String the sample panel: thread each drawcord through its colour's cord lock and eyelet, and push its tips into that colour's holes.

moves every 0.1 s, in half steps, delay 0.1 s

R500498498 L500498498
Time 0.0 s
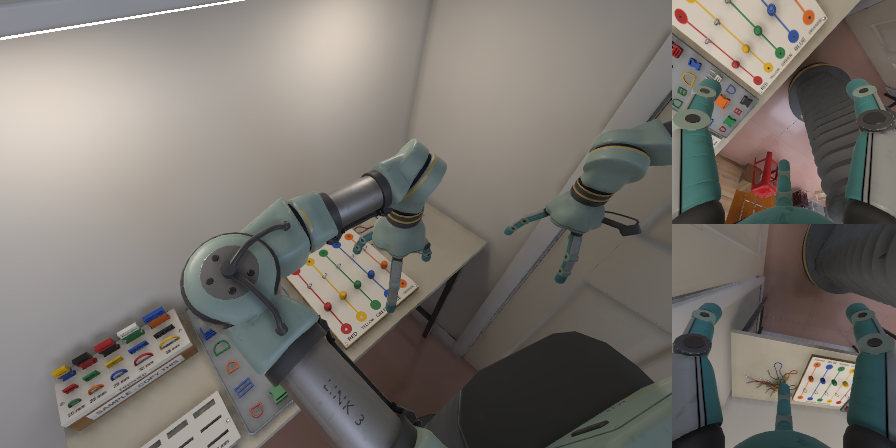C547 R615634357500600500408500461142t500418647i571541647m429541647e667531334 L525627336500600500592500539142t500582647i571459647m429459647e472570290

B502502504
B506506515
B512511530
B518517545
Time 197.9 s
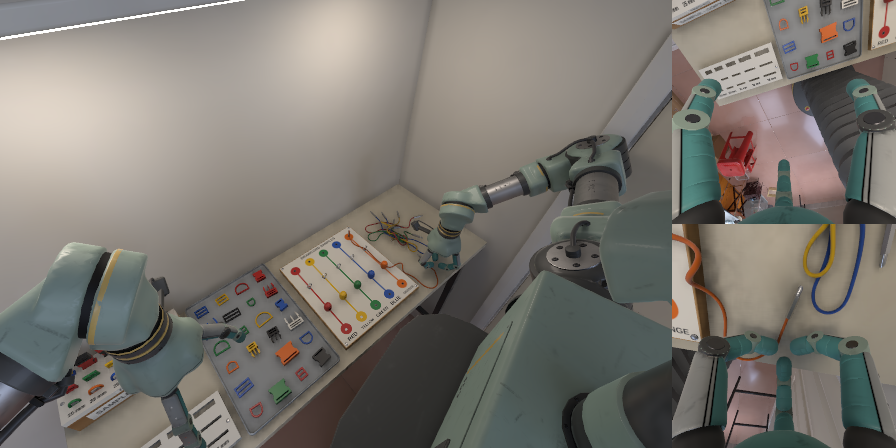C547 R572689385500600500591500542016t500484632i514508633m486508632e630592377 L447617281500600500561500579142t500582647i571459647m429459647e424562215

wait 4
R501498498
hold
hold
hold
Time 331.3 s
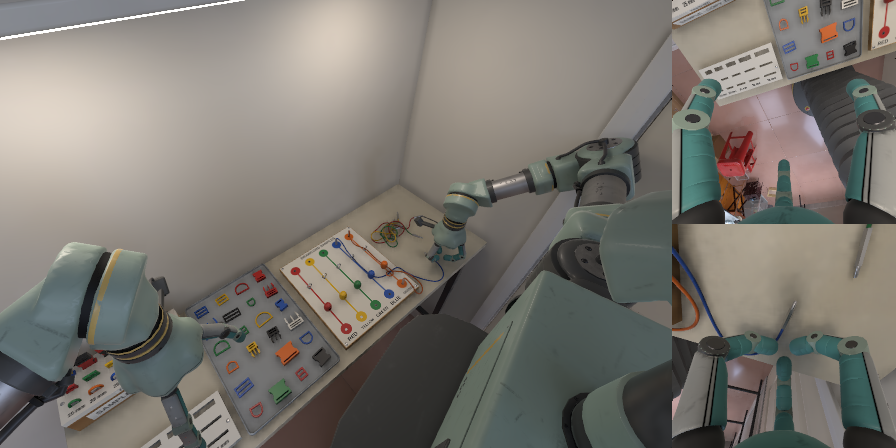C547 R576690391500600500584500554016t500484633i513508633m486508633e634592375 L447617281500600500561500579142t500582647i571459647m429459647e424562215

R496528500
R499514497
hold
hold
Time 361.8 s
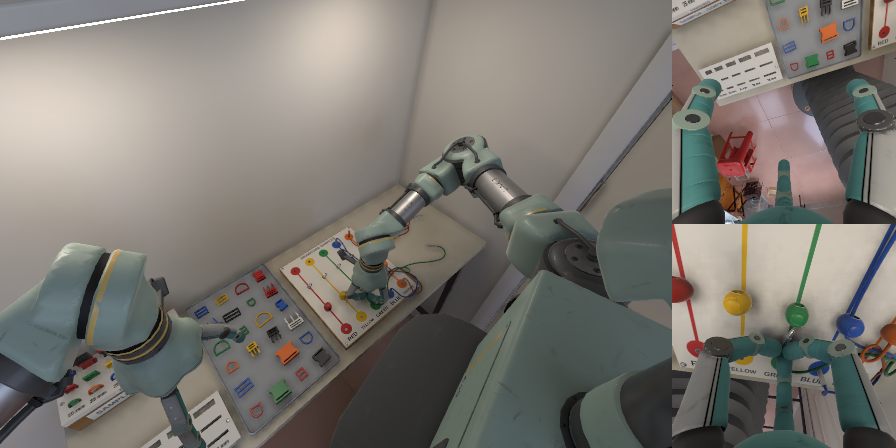C547 R518688357500600500593501537003t500488632i505505632m492505632e572601392 L447617281500600500561500579142t500582647i571459647m429459647e424562215

hold
hold
R501498498
R500498500
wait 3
R499498502501498498500
R496500505501496498500
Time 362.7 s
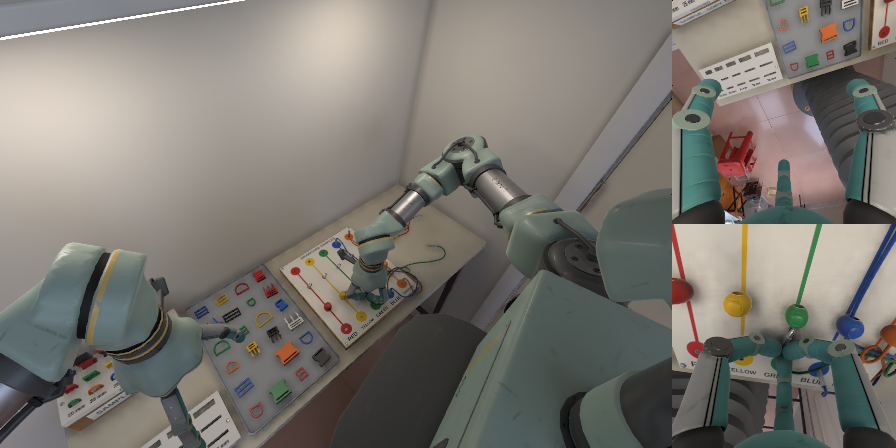C547 R518688357500600500593500537003t500488632i505505632m492505632e572601392 L447617281500600500561500579142t500582647i571459647m429459647e424562215

R493500506
R495498506
R499496508
R500496509
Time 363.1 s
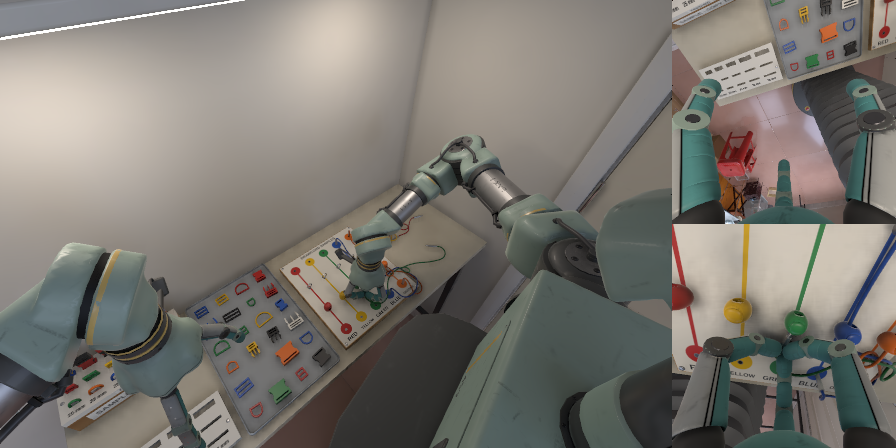C547 R517689358501600500592500539003t500488632i505505632m492505632e571601392 L447617281500600500561500579142t500582647i571459647m429459647e424562215

R500498509
R499498506
R498498505
hold
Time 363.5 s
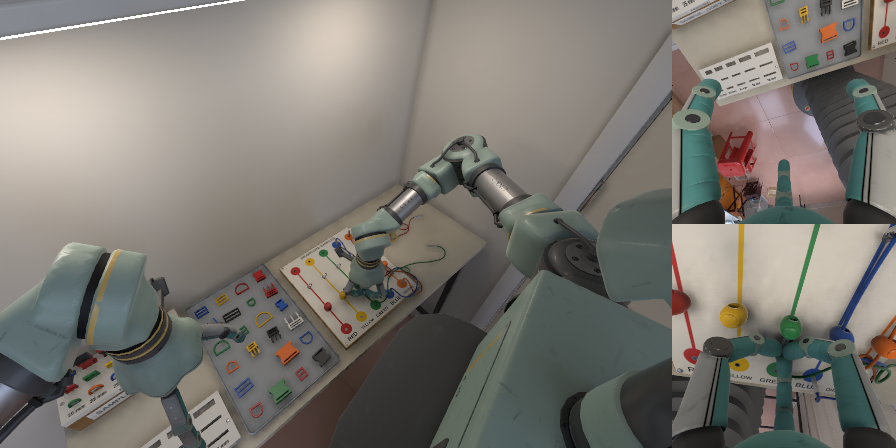C547 R517689360500600500592500539003t500488632i505505632m492505632e572601392 L447617281500600500561500579142t500582647i571459647m429459647e424562215

R498498504
R499498502
hold
hold
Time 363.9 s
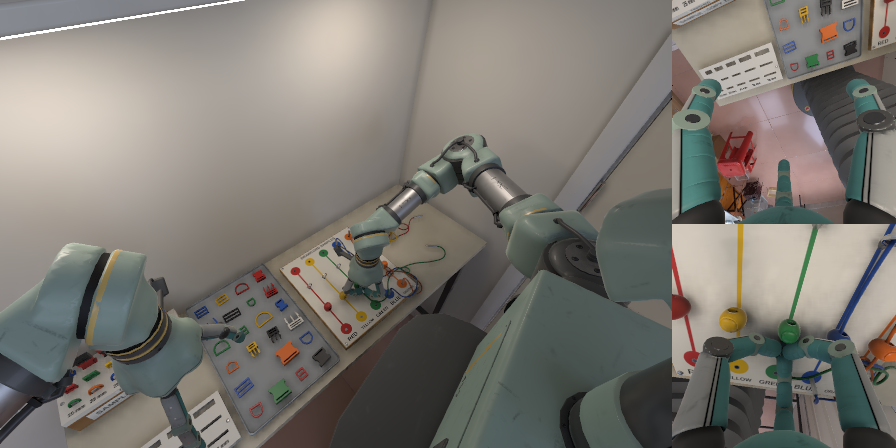C547 R516689361500600500592500539003t500488632i505504632m492505632e572600392 L447617281500600500561500579142t500582647i571459647m429459647e424562215

R501496498
hold
hold
R501498498t500502499i498497498
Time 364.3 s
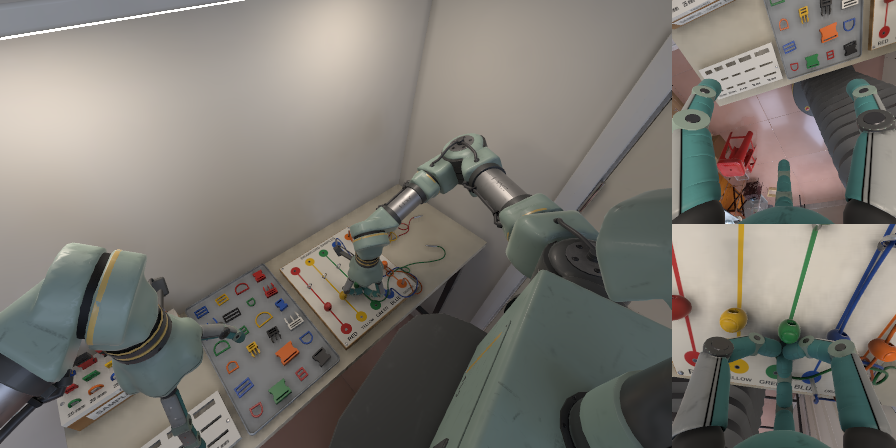C547 R516689361500600500592500539003t500488632i505504632m492505632e572600392 L447617281500600500561500579142t500582647i571459647m429459647e424562215

Rt500500499i502500499m499500499
Rt500498500i507502500m496502500
Rt500497500i508503500m495502501
Rt500497501i507503501
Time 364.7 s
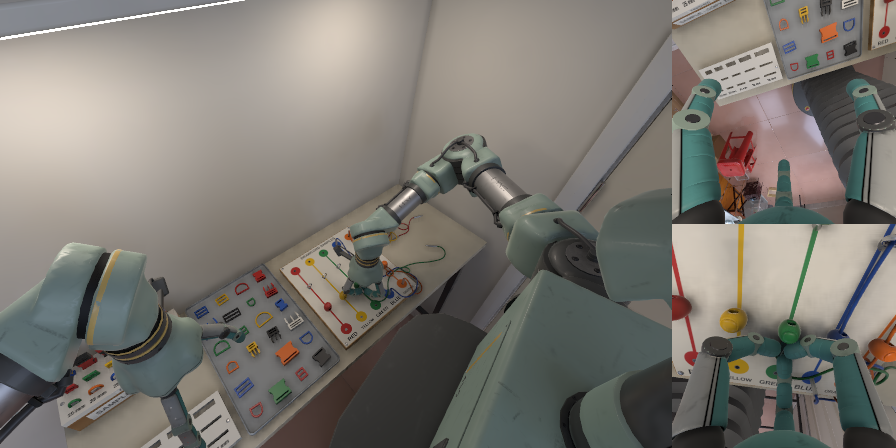C547 R516689361500600500592500539007t500487632i508505631m490506631e571600392 L447617281500600500561500579142t500582647i571459647m429459647e424562215

Ri506502501
R504496491500492500500
R512494477500482500500i504501501
R519496471500472500500
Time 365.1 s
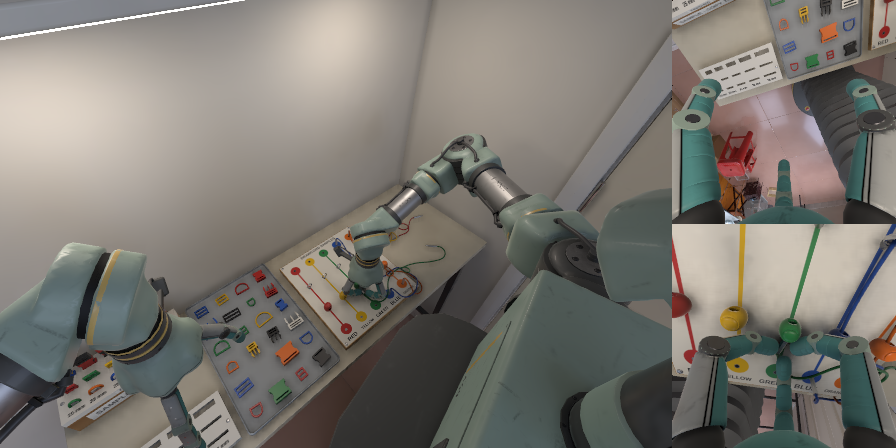C547 R516689360500600500591500541015t500484633i514508632m487507632e571600392 L447617281500600500561500579142t500582647i571459647m429459647e424562215

R522498479500466500500i500500501
R520500494500466500500i498499500
R518500504500470500500
R514504504500478500500
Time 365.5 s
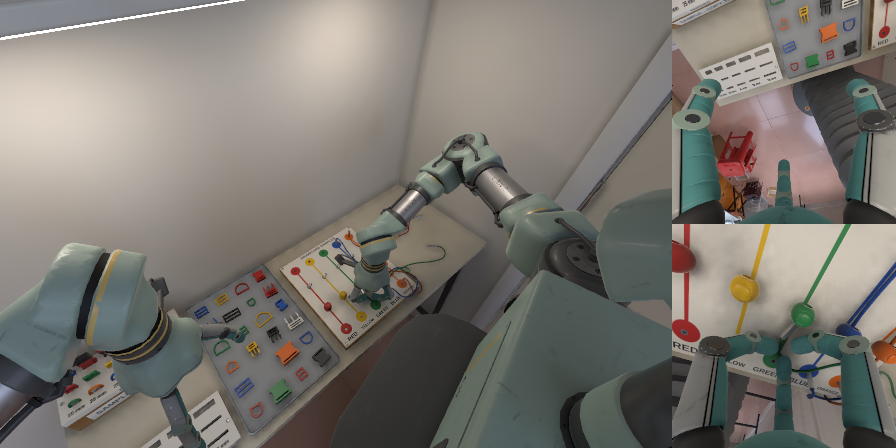C547 R520689357500600500581500559016t500484633i515508633m487507632e572600392 L447617281500600500561500579142t500582647i571459647m429459647e424562215

R507508503
R499508506
R493504516
R488500521
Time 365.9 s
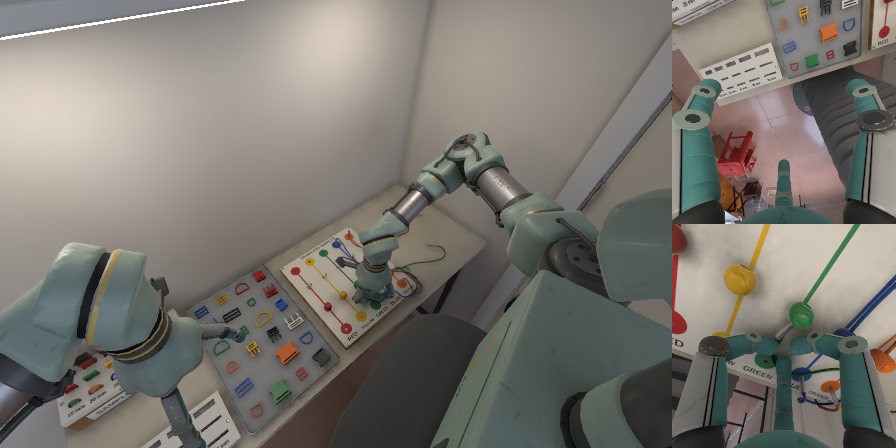C547 R521690358500600500577500564015t500484633i514508633m487507632e573599392 L447617281500600500561500579142t500582647i571459647m429459647e424562215

R487496525
R487494525
R487494525
R491488516
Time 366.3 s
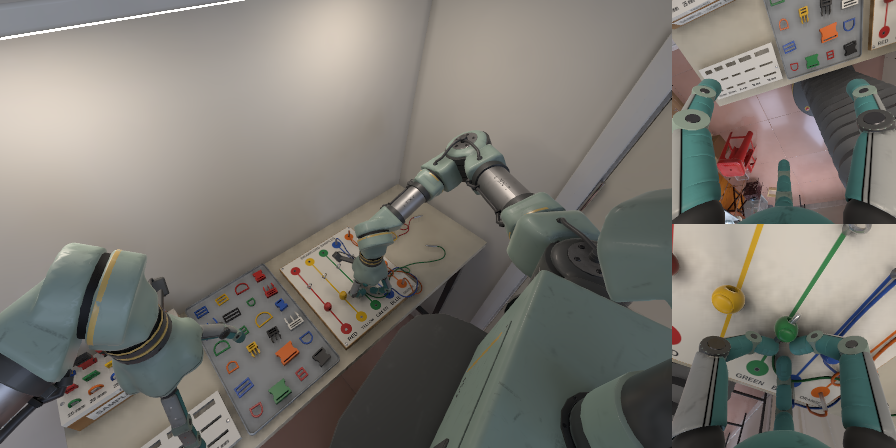C547 R518690363500600500577500564015t500485632i514508633m487507632e573599393 L447617281500600500561500579142t500582647i571459647m429459647e424562215

R499478502
R499466497500498500500
R492460503500494500500
R482466512500490500500
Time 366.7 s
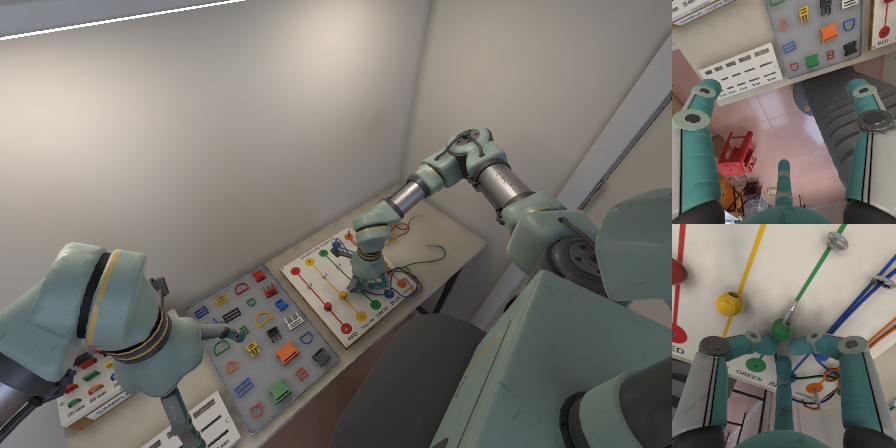C547 R517686364500600500576500565015t500484633i514508633m487507632e574597393 L447617281500600500561500579142t500582647i571459647m429459647e424562215

R475480517500490500500
R477492516500492500500
hold
hold
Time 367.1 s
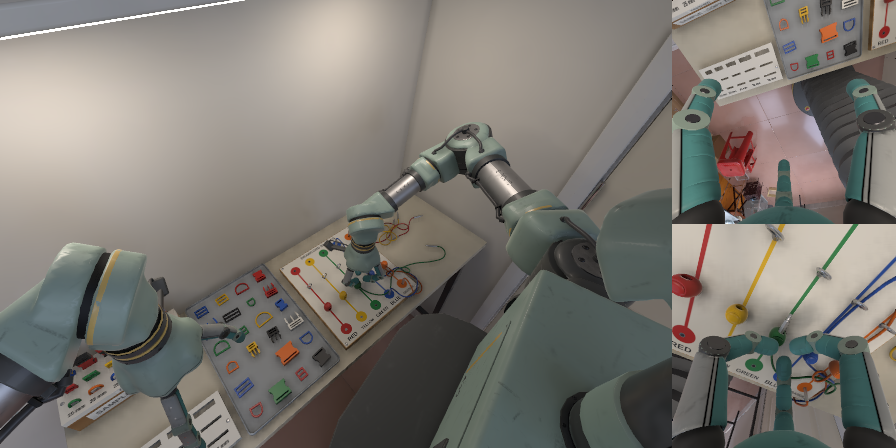C547 R513683367500600500572500569015t500484633i514508633m487507632e572594393 L447617281500600500561500579142t500582647i571459647m429459647e424562215

R501498498
hold
hold
hold
hold
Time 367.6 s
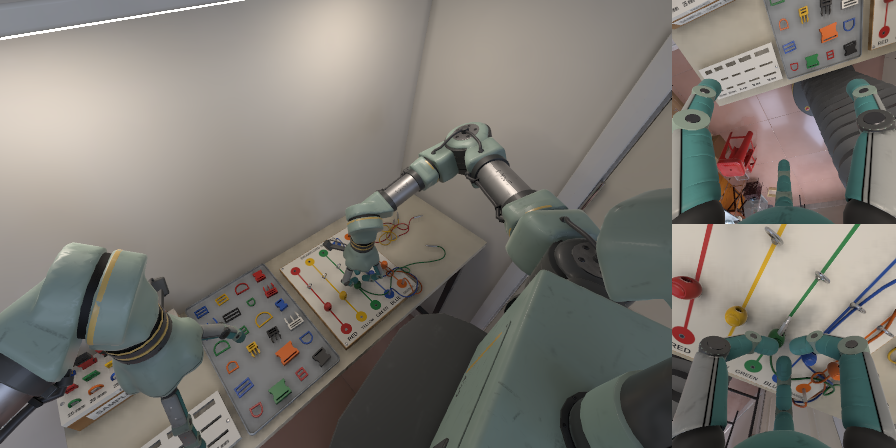C547 R513683368500600500572500569015t500484633i514508633m487507632e571594393 L447617281500600500561500579142t500582647i571459647m429459647e424562215

R490514507500490500500t500499500i501501500m499501500e483502499
R480528515500484500500e469506497
R479534517502484501500e471516496
R487528509e482518496
R497518503e488514497
